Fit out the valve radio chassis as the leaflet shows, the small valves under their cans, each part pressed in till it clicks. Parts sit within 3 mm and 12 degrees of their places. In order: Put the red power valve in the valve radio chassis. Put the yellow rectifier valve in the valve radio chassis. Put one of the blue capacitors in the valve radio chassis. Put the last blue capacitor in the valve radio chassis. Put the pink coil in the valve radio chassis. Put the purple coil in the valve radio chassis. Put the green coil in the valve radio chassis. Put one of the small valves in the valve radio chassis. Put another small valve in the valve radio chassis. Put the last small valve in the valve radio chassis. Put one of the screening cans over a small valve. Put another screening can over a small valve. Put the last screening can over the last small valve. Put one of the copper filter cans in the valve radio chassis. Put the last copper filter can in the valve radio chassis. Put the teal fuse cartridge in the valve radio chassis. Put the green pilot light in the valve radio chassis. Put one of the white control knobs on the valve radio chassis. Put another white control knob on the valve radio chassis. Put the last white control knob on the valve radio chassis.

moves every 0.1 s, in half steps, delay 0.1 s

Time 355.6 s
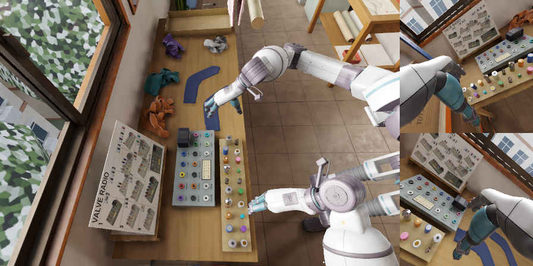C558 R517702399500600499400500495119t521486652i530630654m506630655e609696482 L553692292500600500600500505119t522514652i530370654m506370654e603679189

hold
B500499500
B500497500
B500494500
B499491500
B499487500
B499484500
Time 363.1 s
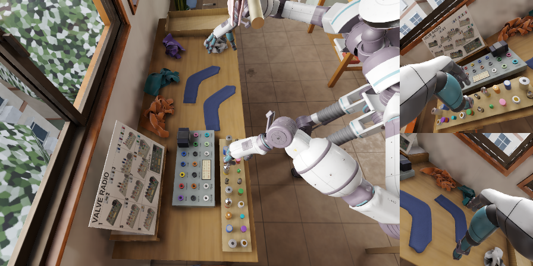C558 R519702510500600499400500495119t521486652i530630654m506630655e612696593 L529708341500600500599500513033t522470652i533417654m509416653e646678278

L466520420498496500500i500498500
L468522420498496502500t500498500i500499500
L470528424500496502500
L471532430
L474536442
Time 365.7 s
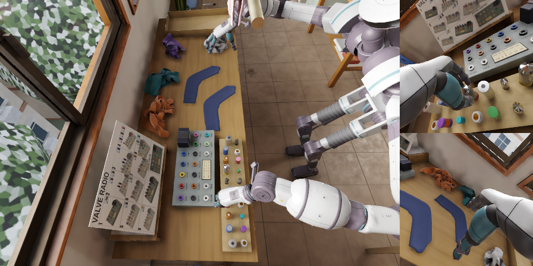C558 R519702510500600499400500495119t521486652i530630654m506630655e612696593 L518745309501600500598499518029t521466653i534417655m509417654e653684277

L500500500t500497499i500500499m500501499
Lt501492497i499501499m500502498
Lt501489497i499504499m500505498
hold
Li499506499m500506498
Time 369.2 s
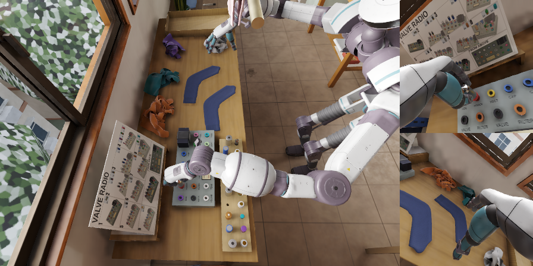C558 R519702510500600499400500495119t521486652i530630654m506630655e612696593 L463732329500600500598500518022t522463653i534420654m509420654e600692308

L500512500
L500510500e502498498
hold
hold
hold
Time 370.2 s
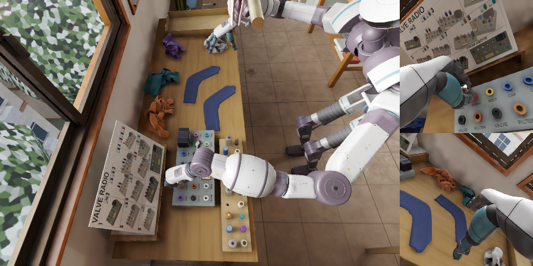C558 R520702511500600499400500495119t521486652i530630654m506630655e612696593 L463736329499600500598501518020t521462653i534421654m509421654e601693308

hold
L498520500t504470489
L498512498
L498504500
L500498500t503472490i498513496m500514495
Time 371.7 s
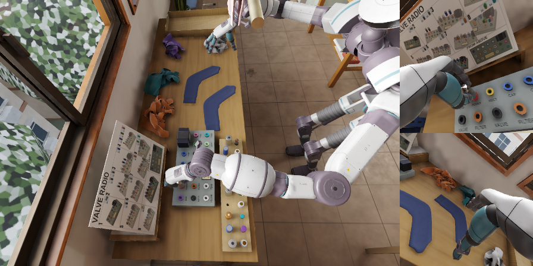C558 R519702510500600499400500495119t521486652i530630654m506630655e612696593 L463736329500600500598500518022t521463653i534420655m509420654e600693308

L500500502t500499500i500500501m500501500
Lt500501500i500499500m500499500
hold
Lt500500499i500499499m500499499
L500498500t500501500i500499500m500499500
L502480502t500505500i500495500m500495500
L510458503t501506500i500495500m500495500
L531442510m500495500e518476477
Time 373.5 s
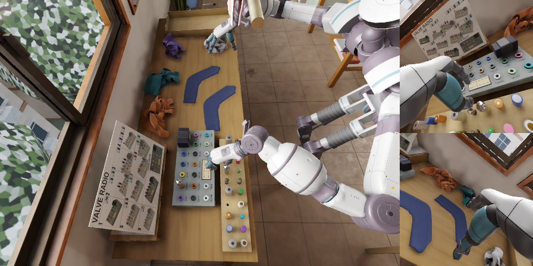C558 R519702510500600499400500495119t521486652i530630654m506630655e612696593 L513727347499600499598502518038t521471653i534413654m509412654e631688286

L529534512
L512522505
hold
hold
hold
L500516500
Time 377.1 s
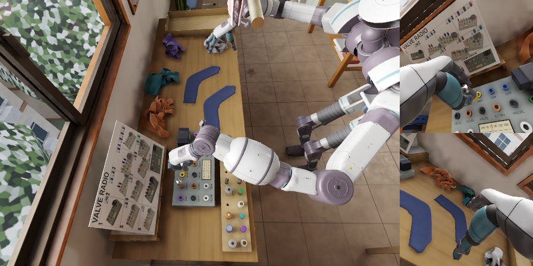C558 R519703510500600499400500495119t521486652i530630654m506630655e612696593 L468721344502600501598498517022t522464652i533421654m509421654e599688308

L488520497
hold
hold
hold
L500518502
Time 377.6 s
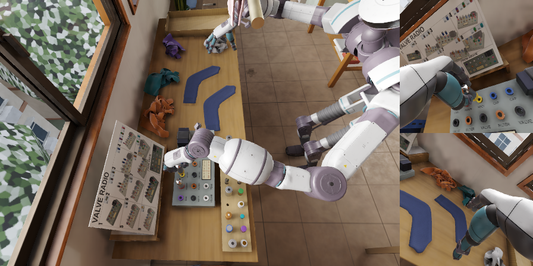C558 R519702510500600499400500495119t521486652i530630654m506630655e612696593 L463724343500600500598500518022t522464652i533421654m509421654e597689311

L500534502502500502500
L500542500
L500538498
L500528500
L500518502
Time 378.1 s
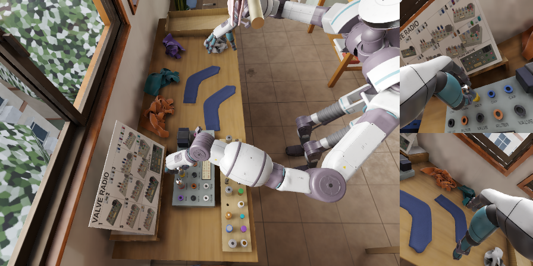C558 R519702510500600499400500495119t521486652i530630654m506630655e612696593 L463732343499600501598500518022t522464652i533421654m509421654e598693311

L500512502
L500510500
hold
L500502500
hold
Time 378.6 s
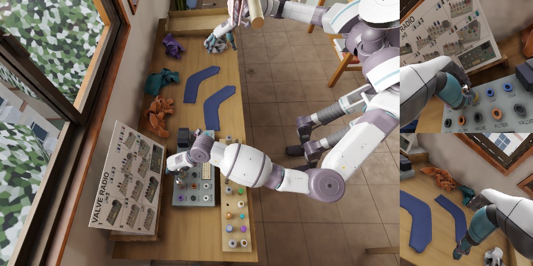C558 R519702510500600499400500495119t521486652i530630654m506630655e612696593 L463735344499600501598500518022t522464652i533421654m509421654e598695311

hold
L500510500t501483495i499509497m499508497
L500520500t502472491i498514495m499513495
L500526500t502471490i498515495m499514494
L500530500
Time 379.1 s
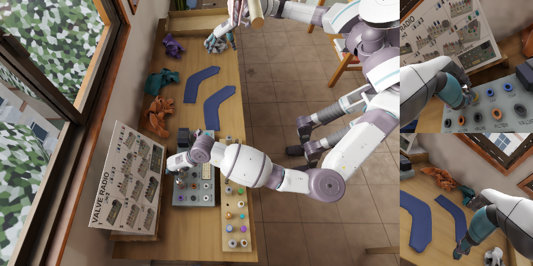C558 R519702510500600499400500495119t521486652i530630654m506630655e612696593 L463736344499600501598501518021t521463652i533422654m508421654e598695311

L498532500e502502500
Lt504471490m500514495
L498520500
L498510500
L498504500
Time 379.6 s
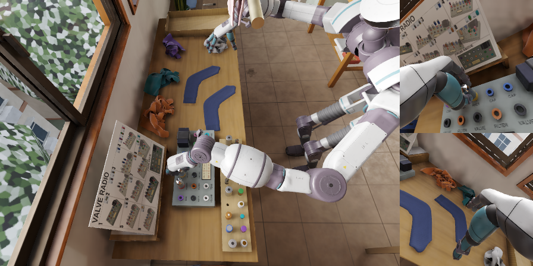C558 R520702510500600499400500495119t521486652i530630654m506630655e612696593 L464736343498600501598501518020t521463652i534422654m509421654e598694311

L498498502
L500498502
hold
Lt503472491i498513496
L498498502
Lt503473491m499514494
L498496502t503474491m499513495
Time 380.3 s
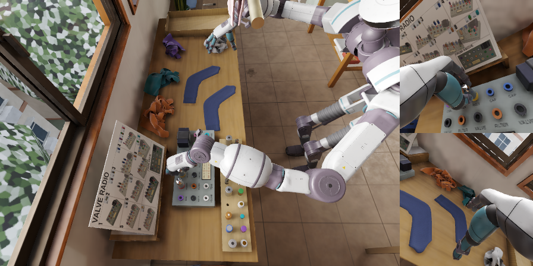C558 R519702510500600499400500495119t521486652i530630654m506630655e612696593 L463736343500600501598500518020t521463652i534422654m509421654e598694311

Lt503475492i498512496
Lt503476492m499512495
Li498511496
Lt503477492m500512495
hold
Lt502482495i499508498m500509497
L500498502t501494499i500503500m500503499
L500500502t499500500i500499500m499500500
Lt500501500m500499500
Li500499500
Lt500501500i500499500m500499500
L500498502t500502500i500497500m500497500
L500478500t501505500i500495500m500494500
L504456496m501494499
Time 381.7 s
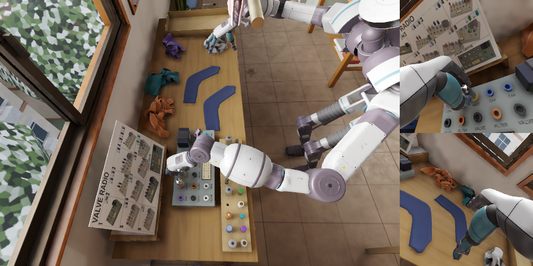C558 R519702510500600499400500495119t521486652i530630654m506630655e612696593 L463735344499600501598500518027t521466653i534419654m508418655e598694311

L515440481
L533440463i500498500m501499500
L555456436
L572480414e571484432
L581502402e587488427
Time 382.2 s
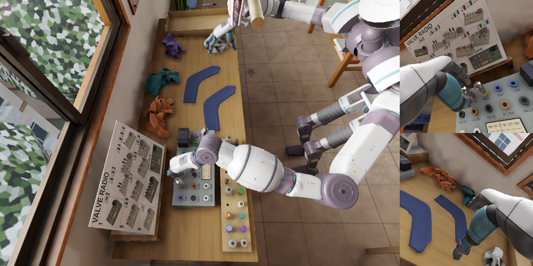C558 R519702511500600499400500495119t521486652i530630654m506630655e612696593 L472722334499600500598501518036t522470653i534414654m509413654e604690304

L585514401e593492431
L587522403500500498500e596492437
L585522403e598488442
L585522401e596486449
L585522401e597480453
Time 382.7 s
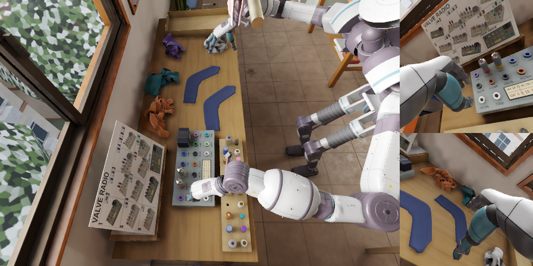C558 R519702510500600499400500495119t521486652i530630654m506630655e612696593 L494726309499600500598501518036t522470653i534414654m509413654e628687287

L583524403e593474459
L577526410
L566528423
L554534440
L535534459
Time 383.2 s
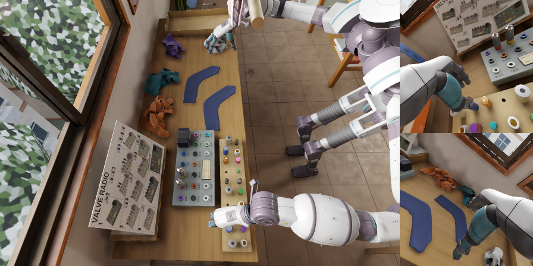C558 R519702510500600499400500495119t521486652i530630654m506630655e612696593 L514733286499600500598501518036t522470653i534414654m509413654e652681277

L518534477
L507520489
L502508498
hold
hold
L500518502
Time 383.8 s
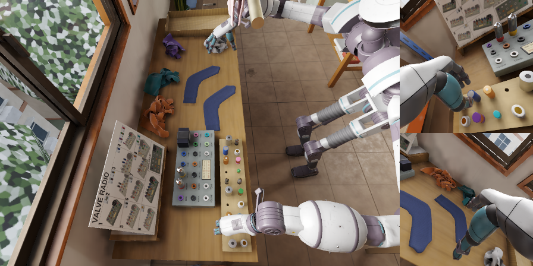C558 R519702510500600499400500495119t521486652i530630654m506630655e612696593 L518738282500600500598500518036t522470653i534414654m509413654e658680275

L500536502i500501500m500501500
L500544500t500496500i500505500m500505500
L498536498t500493500i500508500m500508500
L500522500t500490500i500511500m500511500
L500508500t500490500i499507500m500510500
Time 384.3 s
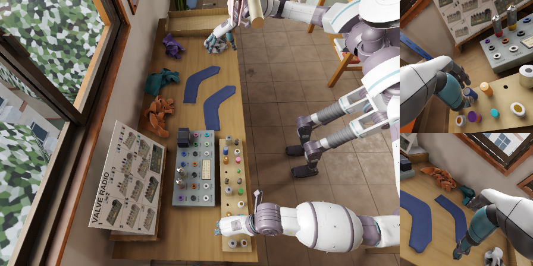C558 R519702510500600499400500495119t521486652i530630654m506630655e612696593 L518746282500600500598500518029t522467653i534418655m509418654e657682276

Lt500498501i499505500m499500500
Lt500500499i499501500m500501499
Lt500495498i499503499m500504498
Lt501491497i499504498m500506498
Lt500493498m500504498
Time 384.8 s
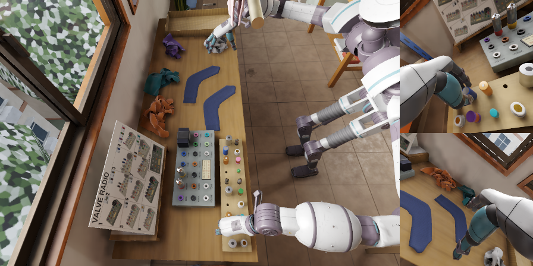C558 R519702510500600499400500495119t521486652i530630654m506630655e612696593 L518747282500600500598500518021t522464653i533424655m509422655e657682276

Lt500492498i500504499m499505498
L500496500
L500478500m500504499
L500456502
L496430506
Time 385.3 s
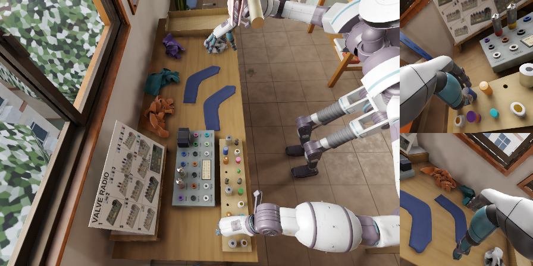C558 R519702510500600499400500495119t521486652i530630654m506630655e612696593 L518745282500600500598500518019t521464653i534424655m509423654e657682276

L487414517
L467414547e459496509
L448428576e433506517
L431448597500502498500t501490498i499504499m499506498e414516527
L424468608498504498500t501492498m499505498e404524535
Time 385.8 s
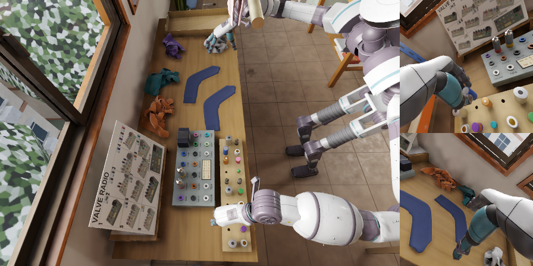C558 R519702510500600499400500495119t521486652i530630654m506630655e612696593 L511726291499600501598501518019t521464653i534425655m509423655e650680277

L420478612t501490498e399526544
L422482612500504500500m500505498e401520548
L422484612t500492499m500504499e400516554
L422482610500504502500e402512558
L422484612t500492498e402508564
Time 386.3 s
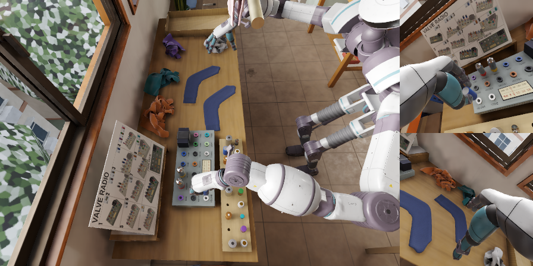C558 R519702510500600500400500495119t521486652i530630654m506630655e612696593 L493720316500600500599500515019t522463653i534424655m509423655e624686289

L422484610498504500500e405504569
L424490610t501491498m500505498e409502573
L428500606t501490497e417504574
L439518589500502502500t501489497i499505498m500506497e437510565
L453536568e458514549
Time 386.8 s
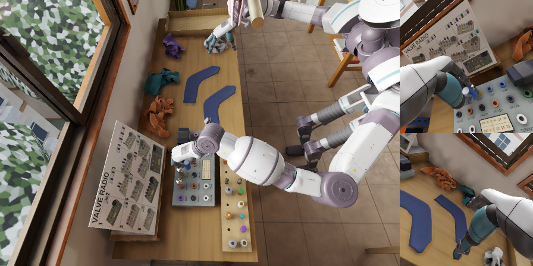C558 R519702510500600500400500495119t521486652i530630654m506630655e612696593 L471717348501600500599499512019t521463653i534424655m509423655e600687307

L473548538
L489544515m500506498
L498526502
Lt500493498i500503499m500504499
hold
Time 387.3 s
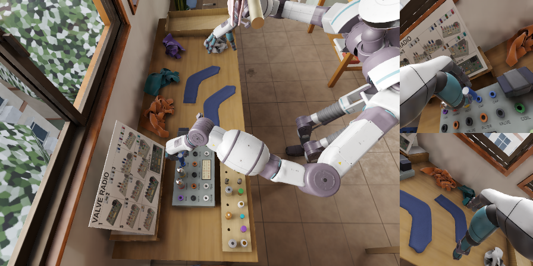C558 R519702510500600499400500495119t521486652i530630654m506630655e612696593 L464726358500600500599500511019t521463653i534424654m509423655e594691315

L500500500
L500504500
L500518500
L498534500
L498542500
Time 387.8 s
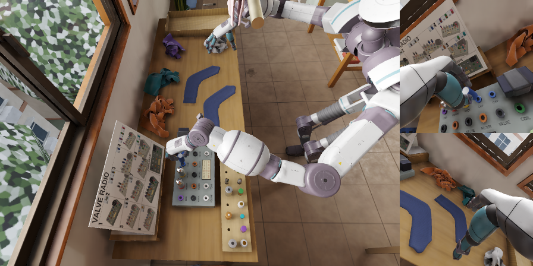C558 R519702510500600499400500495119t521486652i530630654m506630655e612696593 L464727358500600500599500511019t521463653i534424654m509423655e594692315

L498538500
L500526500
L502518500
L500512500
L500510500
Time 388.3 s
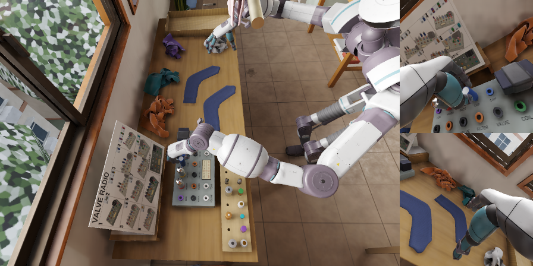C558 R519702510500600499400500495119t521486652i530630654m506630655e612696593 L464735358500600500599500511019t521463653i534424654m509423655e595695315

L500506500
hold
hold
hold
L500510500t501487497i499506499m499508497
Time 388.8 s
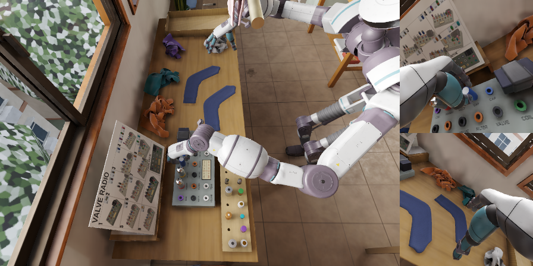C558 R519702510500600499400500495119t521486652i530630654m506630655e612696593 L464737358500600500599500511019t521463653i534424654m509423655e595696315

L500520500t502479494i498510497m499511495
L500526500t502476493i498511497m499512495
L500530498t503473491i498512496m499513495
L498532498t503470489i497513495m499514494
Lt504470489i497515495m500515494
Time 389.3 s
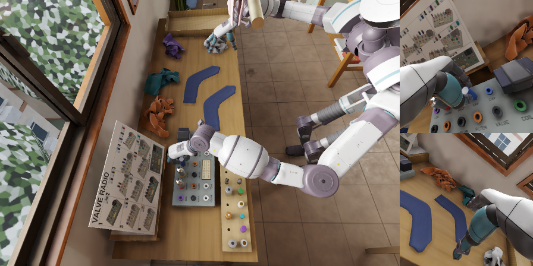C558 R520702511500600499400500495119t521486652i530630654m506630655e612696593 L464737358499600500599501511016t521462652i534426654m508424654e595697316

L500520500m500515494
L500510498t504472490i498514495
L498502500t503475492i498513496m499513495e500494498
L500496500t503479493i498511496m500512495e498490498
L500496500t502482494i498509497m500510496
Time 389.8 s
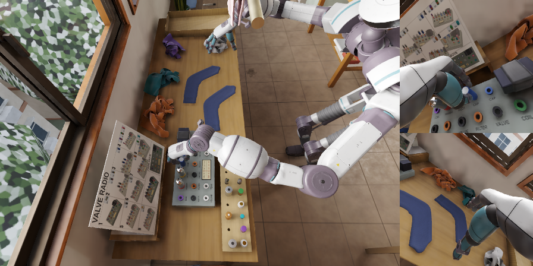C558 R519702510500600499400500495119t521486652i530630654m506630655e612696593 L464737358500600500599500511016t521462653i535426654m508424654e595696315

Lt502486496i498507498m500508497
Lt501487497i498506498
Lm500507498
Lt501490497i499505498m500505498
L500500500t500496499i500502499m500502499
L500502500t500500499i501500500m500500499
Lt500501500i500499500m500499500
Lm500499500
Lt500501500i499499500m500499500
L502498502t500502500i500497500m500497500
L506482502t500506500i500491500m500493500
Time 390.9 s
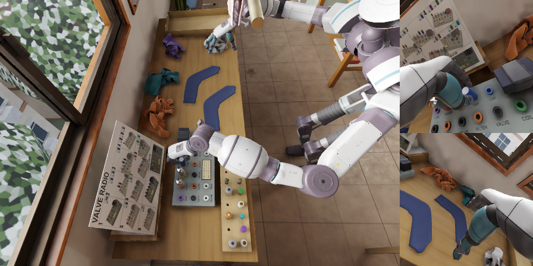C558 R519702510500600499400500495119t521486652i530630654m506630655e612696593 L464737358500600500599500511022t521465653i534423655m509421654e595696315

L514462505i499490500m500492500
L539456513t500502500i499494500
L566464521m500499500
L590480527t501500500i500499500m501500500e545496453
L607492534m500501500e554498448
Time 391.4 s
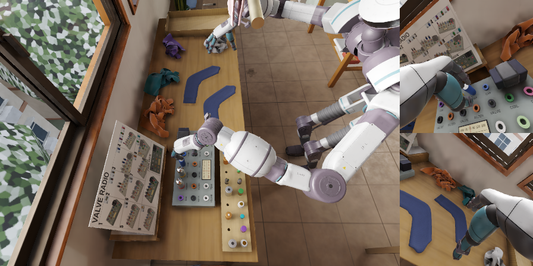C558 R519702510500600499400500495119t521486652i530630654m506630655e612696593 L474729361499600500599501511035t521469653i534414655m509414654e599694311

L617506537e558504449
L619512539e557508456
L617516539e553506460
L611520538e548508468
L597524533e540506475
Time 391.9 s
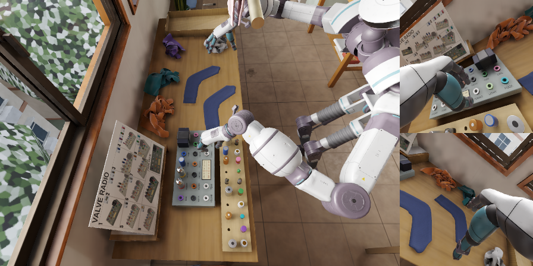C558 R519702510500600499400500495119t521486652i530630654m506630655e612696593 L504731371499600500599502511035t522470653i534413655m509414654e614695298

L578528526
L551532516
L529532510
L512522503
hold
